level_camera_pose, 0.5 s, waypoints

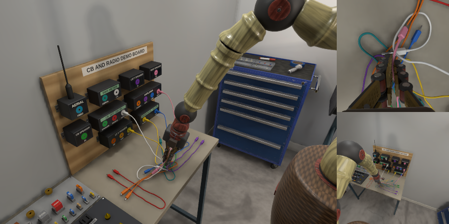R -3 675 714, -24 96 14, -90 -28 34, 1. Camera 743, 0 52 86, 100 -1 0
R499669429476596514410472534001

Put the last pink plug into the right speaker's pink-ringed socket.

R499678426475596512409473531000
